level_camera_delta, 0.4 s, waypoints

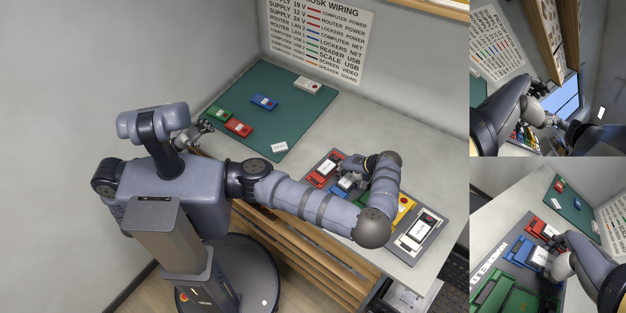R 255 1099 650, 0 100 0, -69 -1 72, 35, tips 15 24 124, 24 73 125, 6 73 125, -10 42 56, -22 42 51. L -242 872 734, 71 -38 -60, -49 34 -80, 52, tips 15 -14 124, 21 -80 125, 4 -80 125, -12 -81 122, -27 -83 109. Base. Camera 1154, -12 80 58, 99 15 0

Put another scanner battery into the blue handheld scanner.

R500506500500500500485t501506499i499497500m500497499r500500500l501500500 L500500500500499500500t500501500i500501500m500500500r500500500l499499501 B500500500
